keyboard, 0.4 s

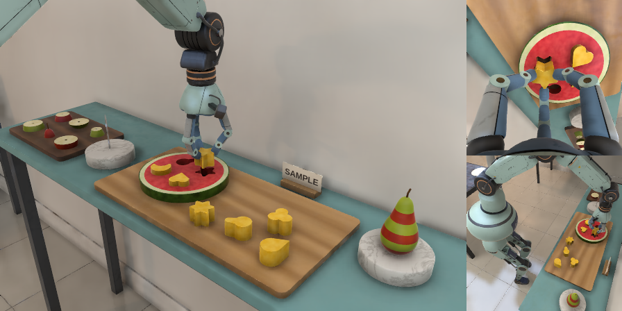R -65 403 855, 0 100 -1, -100 0 6, 30, tips 0 -22 146, 20 12 146, -20 11 146. Base. Camera 489, 0 44 90, 100 0 0

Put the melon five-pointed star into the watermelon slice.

> d1 f3 x15
